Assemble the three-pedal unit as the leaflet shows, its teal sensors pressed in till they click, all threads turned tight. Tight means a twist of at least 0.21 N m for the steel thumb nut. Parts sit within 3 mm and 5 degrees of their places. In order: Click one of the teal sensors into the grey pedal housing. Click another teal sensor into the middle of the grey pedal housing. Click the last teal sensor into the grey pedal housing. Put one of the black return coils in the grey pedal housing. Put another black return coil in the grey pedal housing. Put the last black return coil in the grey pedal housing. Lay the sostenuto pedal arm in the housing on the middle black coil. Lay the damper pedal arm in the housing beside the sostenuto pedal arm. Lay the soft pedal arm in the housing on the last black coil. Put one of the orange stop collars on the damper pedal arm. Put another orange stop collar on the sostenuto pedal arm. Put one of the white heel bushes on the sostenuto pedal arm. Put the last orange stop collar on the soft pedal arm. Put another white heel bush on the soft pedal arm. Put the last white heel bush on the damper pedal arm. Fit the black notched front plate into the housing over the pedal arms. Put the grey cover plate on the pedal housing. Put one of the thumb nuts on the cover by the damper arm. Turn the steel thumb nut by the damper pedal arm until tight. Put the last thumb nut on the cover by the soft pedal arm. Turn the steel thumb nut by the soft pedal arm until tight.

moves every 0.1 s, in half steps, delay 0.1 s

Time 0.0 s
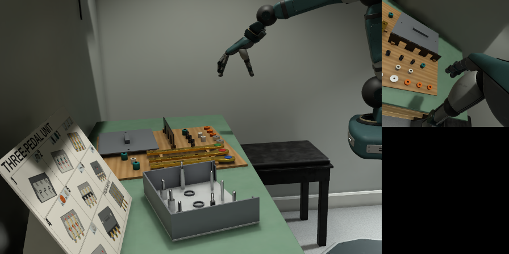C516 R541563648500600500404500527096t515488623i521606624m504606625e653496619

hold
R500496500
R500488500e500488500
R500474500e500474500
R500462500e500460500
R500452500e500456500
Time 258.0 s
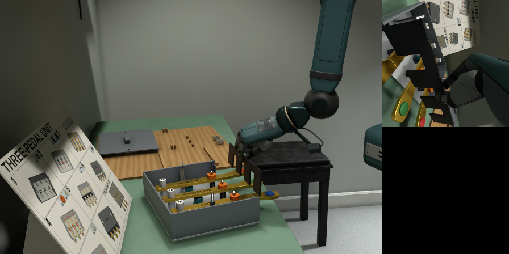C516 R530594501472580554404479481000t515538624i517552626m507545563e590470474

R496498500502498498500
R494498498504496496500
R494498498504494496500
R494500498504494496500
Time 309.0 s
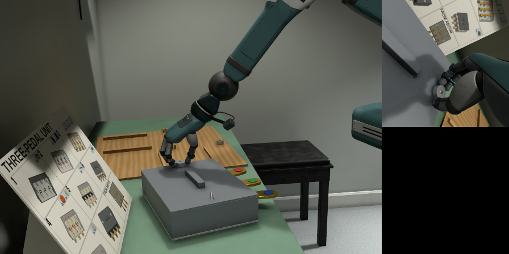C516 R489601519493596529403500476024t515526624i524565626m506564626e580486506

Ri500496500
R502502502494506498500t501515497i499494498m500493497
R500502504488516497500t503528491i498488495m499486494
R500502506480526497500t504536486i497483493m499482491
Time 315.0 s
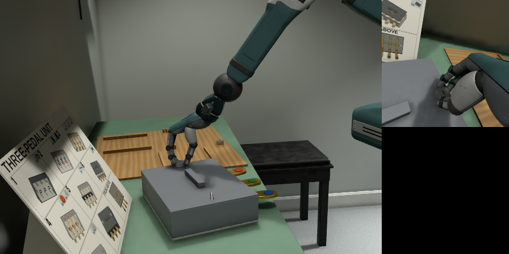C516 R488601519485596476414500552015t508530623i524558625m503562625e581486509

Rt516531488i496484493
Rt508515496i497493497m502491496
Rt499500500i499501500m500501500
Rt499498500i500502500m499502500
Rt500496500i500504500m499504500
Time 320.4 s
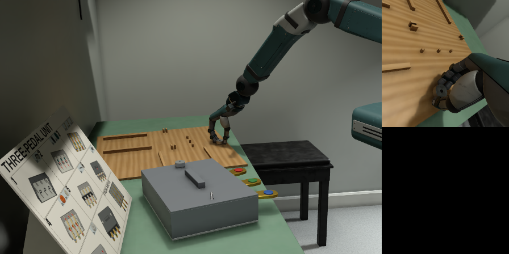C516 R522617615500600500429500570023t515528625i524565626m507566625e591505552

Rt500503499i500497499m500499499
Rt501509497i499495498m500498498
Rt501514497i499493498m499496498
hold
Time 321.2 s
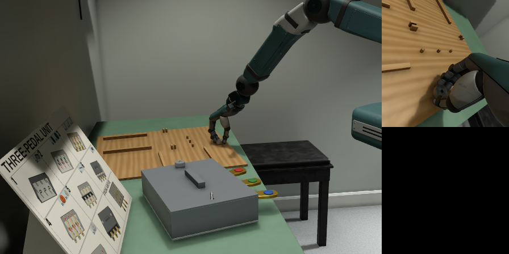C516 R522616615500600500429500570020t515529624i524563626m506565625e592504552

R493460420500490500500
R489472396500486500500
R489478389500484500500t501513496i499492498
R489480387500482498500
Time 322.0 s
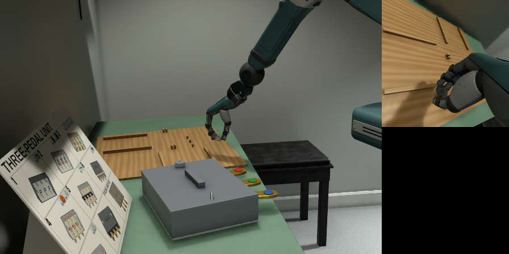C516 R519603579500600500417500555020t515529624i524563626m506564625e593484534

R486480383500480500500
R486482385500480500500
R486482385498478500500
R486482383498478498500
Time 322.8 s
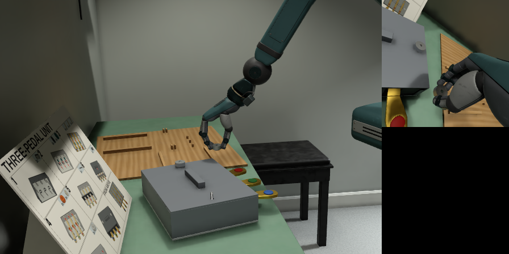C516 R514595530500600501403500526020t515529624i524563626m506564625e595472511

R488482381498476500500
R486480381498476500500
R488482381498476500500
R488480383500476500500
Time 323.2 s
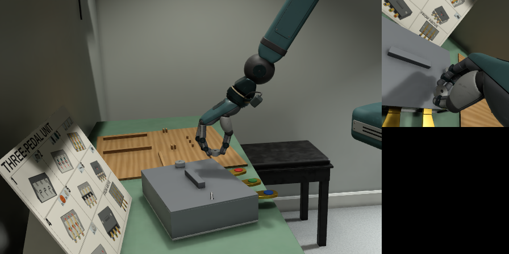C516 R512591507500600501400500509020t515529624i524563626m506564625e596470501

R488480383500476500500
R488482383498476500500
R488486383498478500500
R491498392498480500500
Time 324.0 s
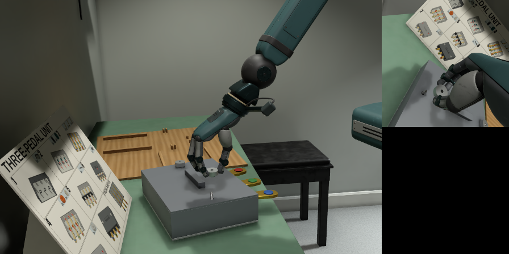C516 R508592468500600501402500482020t515529624i524563626m506564625e592474487

hold
R502500498
hold
R500500500498502500500
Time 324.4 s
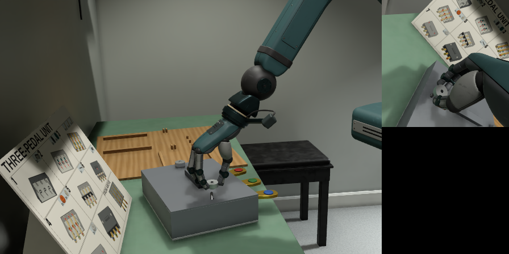C516 R508595467500600501402500480020t515529624i524563626m506564625e591475486

R498504500496504500500
R498512500496504502500
R500524500
R500530500
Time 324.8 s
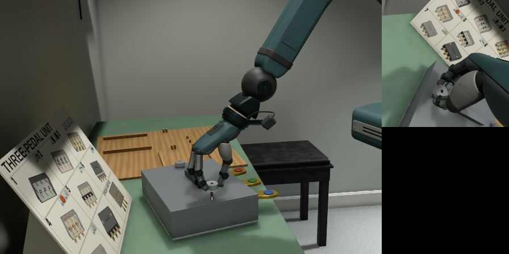C516 R508596466499600499402499482020t515529624i524563626m506564625e591475486

R500522500
hold
hold
hold
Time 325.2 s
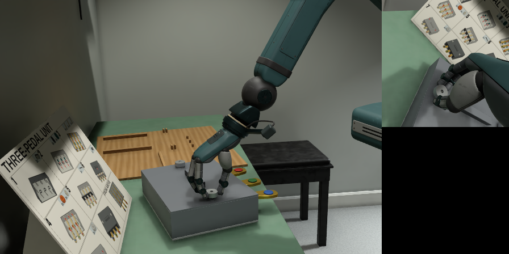C516 R508600466499600499402499483020t514529624i524563626m506565625e588478486

Rt501506499i499496499m500497499
Rt501500500i500499500m500499500
Rt500498500i500502500m500502500
Rt500496500i500504500m500504500
R502500500t500493499i500510499m500508499
Rt500494500m500507500
Rt501497500i500505499m500503500
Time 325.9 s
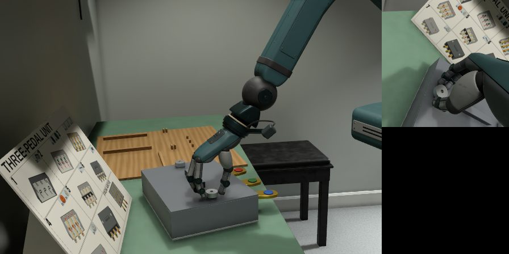C516 R508600466499600499402499483029t514525624i524568626m506569625e588478486

hold
Ri500499500
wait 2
R498500500497500514500
R496500500496500526500
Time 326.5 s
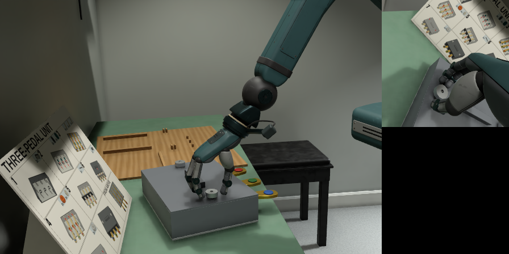C516 R508600466498600499402498483036t515522624i524572625m506572625e588478486

R496500500496498534500
R496498498496498532500
R495500484497496522500
R490500473499494510500
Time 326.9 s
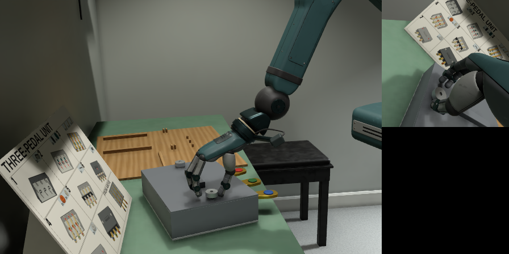C516 R506600466477597495405476482037t515520624i524572625m506572625e587479485

R478500471
R469500480t501505500
R464502496t501507499
R467502510500502500500t499509499
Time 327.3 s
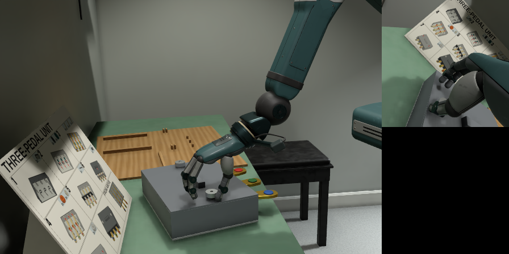C516 R503600462475597494406474480041t517516625i524572625m506572625e586480484

R476500526500506500500t496509499
R488500533500506500500t494506499
R504502534500506500500t491501500
R520502529t491496500
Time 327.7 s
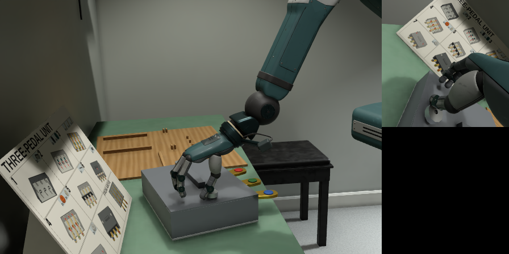C516 R498600465475597495405474483029t520529623i524572625m506572625e584482485

R531504516t494493501
R536502504t496491501
R533502488500496500500t499490502
R527502476500494500500t502490502
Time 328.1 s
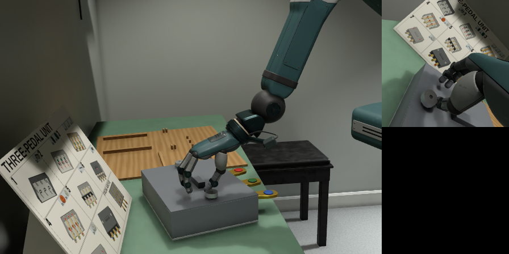C516 R503600469475597495405474484031t509526623i524572625m506572625e586479487

R512502467500494500500t505492501
R498500464500494500500t508496501
R482500471t509500501
R471502480500498500500t509504500
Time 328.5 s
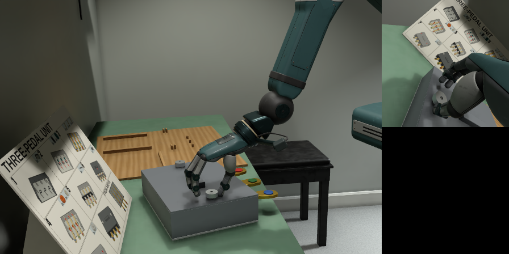C516 R505600463474597494406474480043t510514625i524572625m506572625e587480484

R466504494500500500500t507508500
R464504508500502500500t504511499
R473504524500506500500t500512499
R486502533500506500500t496510499
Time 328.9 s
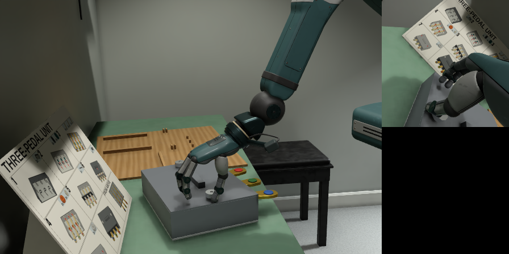C516 R499600463475597495405475481040t523518625i524572625m506572625e584482485

R504500536500506502500t493506500
R520502531t491500500
R531504516t491495501
R536504502t492491501
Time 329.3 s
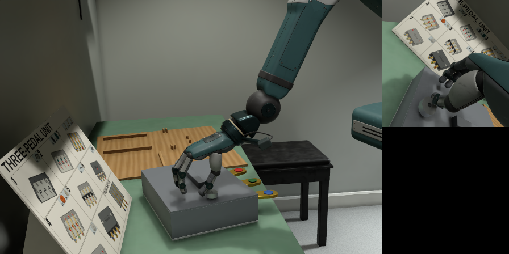C516 R499599469474596495405474485025t520532623i524572625m506572625e585481487

R535502488500496498500t495487502
R528502476500494498500t499485502
R514502465500494498500t504488502
R498502464500494500500t507493501
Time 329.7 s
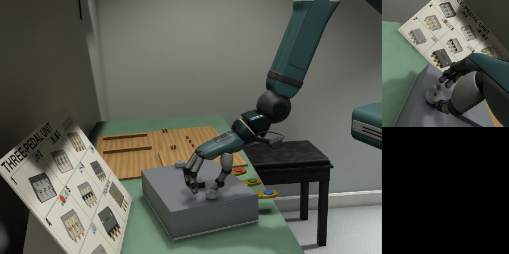C516 R506600467474597495405474482037t507520624i524572625m506572625e587479485

R482500469500494500500t508498501
R473502480t509502501
R466502494500500500500t509507501
R464504508500504500500t506511500
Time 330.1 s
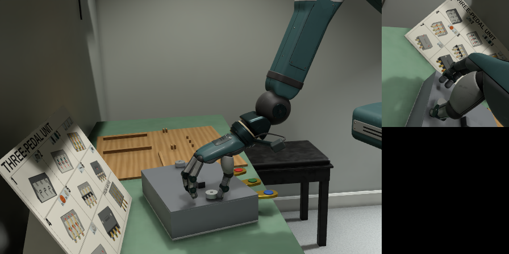C516 R503599462475597495406474479048t513510625i524572625m506572625e586480484

R472504524498506502500t501515499
R484504533500506502500t496515499
R502502536500506502500t491510499
R520502531t489503500
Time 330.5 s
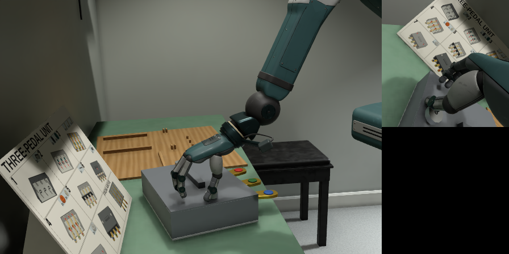C516 R498600466475597495405474483030t525527624i524572625m506572625e584482486

R531502518t490497500
R536502504t492492501
R535502488500496498500t495489502
R528504474500494498500t499487502
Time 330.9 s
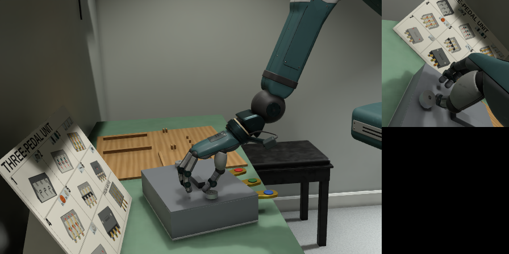C516 R502599470474596495405473485024t513533622i524572625m506572625e586480487

R516504465500492498500t503487502
R499502460500492500500t508491502
R482500467t510496501
R470502478t510502501
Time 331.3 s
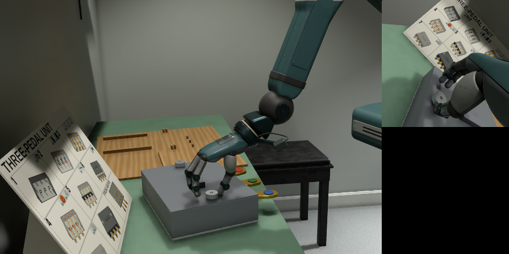C516 R505600463475597495406474480043t508514624i524572625m506572625e587480484

R464504494t509506500
R463504510500504500500t506510500
R472504526500506500500t501513499
R486502535500506502500t497512499
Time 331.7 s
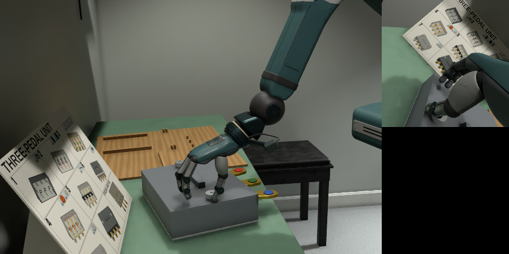C516 R500600462475597495405475480044t522513625i524572625m506572625e585481484

R504500536500506502500t494508499
R520502533500504500500t492501500
R531504518t490496501
R538504503t490491502
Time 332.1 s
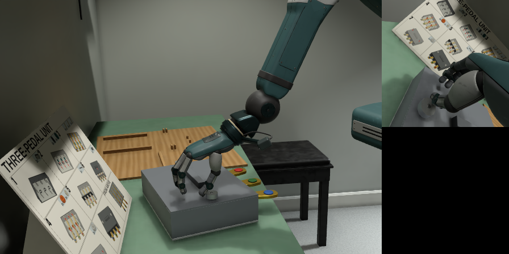C516 R499599469474597495405474485025t522532622i524572625m506572625e585481487

R537504488500496500500t493488502
R530502474500494500500t498485502
R516504463502492498500t503486502
R501502458500492498500t507491502
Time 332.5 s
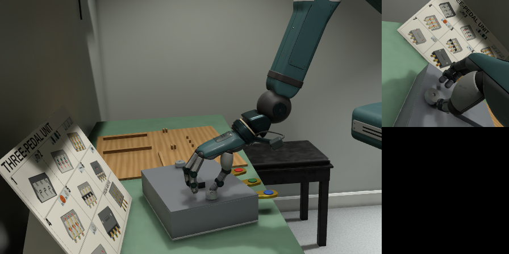C516 R505600468474596495405474483033t507524623i524572625m506572625e587479486

R482500465500494500500t508497501
R468502478t509501501
R462502495500500500500t509505500
R460504509498504500500t508512500
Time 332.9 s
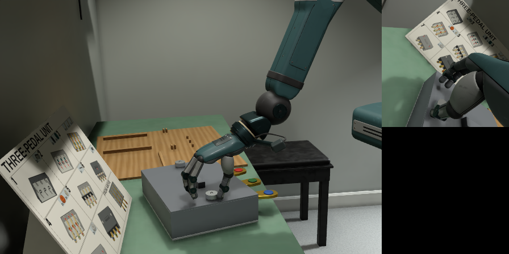C516 R503599461475597495406475479049t510508625i524572625m506572625e586480484

R468506524498506502500t505518500
R478506535498508504500t500524499
R493506539500506504500t497528499
R506506536500504504500t491532498
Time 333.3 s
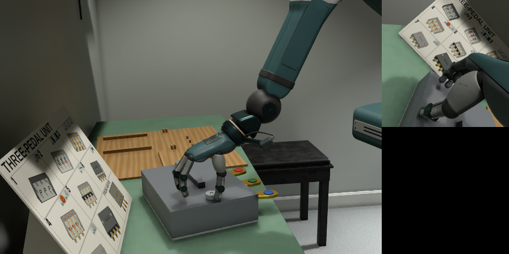C516 R499599465476597495405476483055t530502624i524572625m506572625e585481485

R520504527t485533498
R527502512t480531497
R524500494502496504500t476527496
R519498477502492502500t477523495
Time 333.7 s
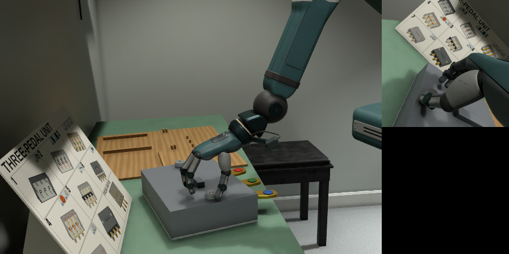C516 R505600469475597495404475485036t534521624i524572625m506572625e586479487

R504498464500492502500t482520495
R489496457500492502500t485518494
R472494464500494502500t491516494
R458496473t495517495
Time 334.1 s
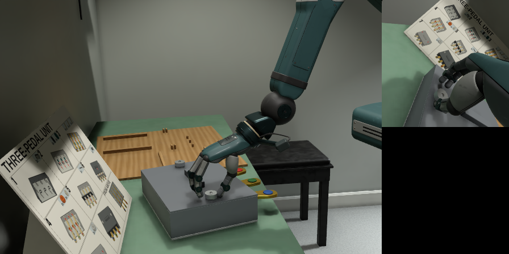C516 R507600464475597495405475481032t510525624i524572625m506572625e587479485

R451496491t498518495
R452498507500502502500t498519495
R463498510t496520495
hold
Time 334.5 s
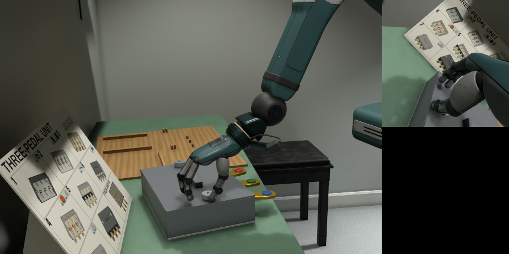C516 R501600461476597494405475480035t517523624i524572625m506572625e585482484

hold
Rt499496501
Rt505485504
Rt506483504
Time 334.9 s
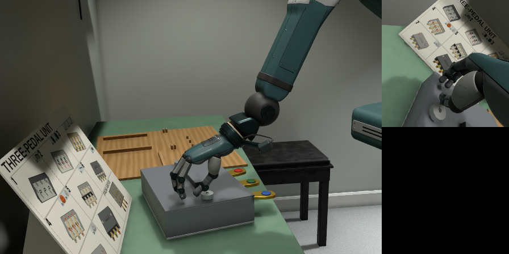C516 R498600463475597495405474481018t509539620i524572625m506572625e584482484

Rt505486503
R504502498t505486503
Rt505485503
Rt504484503
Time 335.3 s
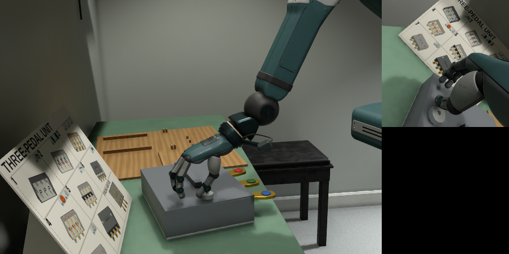C516 R497599462474597495405474480027t514530622i524572625m506572625e584482484

Rt503484502
Rt500486501
R503504512500502500500t498487501
R500504526500506500500t496487501
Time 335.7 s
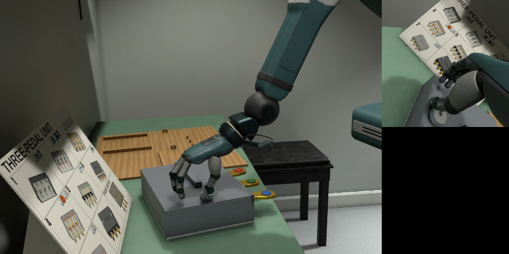C516 R497599462474597495405474480034t520523624i524572625m506572625e584482484

R506504538500506498500t493488501
R519506541500506498500t490487501
R532506534t483486501
R546508523t476483501
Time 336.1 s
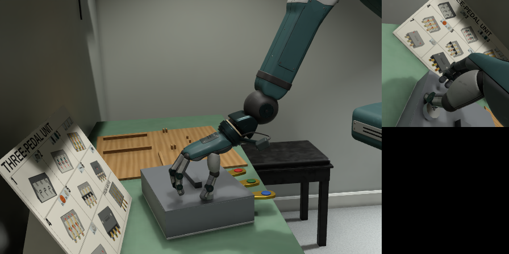C516 R498599467474596495405474485029t535528623i524572625m506572625e585481487

R548506505t471478502
R545504485504492498500t469475502
R536506476504490498500t470475500
R533506478t474473499
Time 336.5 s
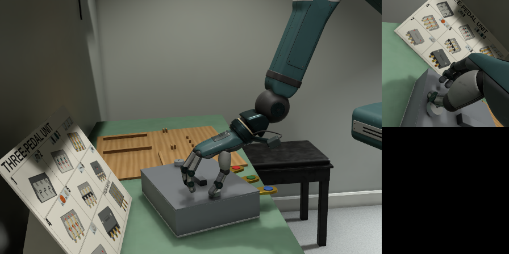C516 R504599467474596495405473484027t523530623i524572625m506572625e587479486

R527506486502494498500t474472498
Rt477472498
R504502494t497497500
Rt513512502
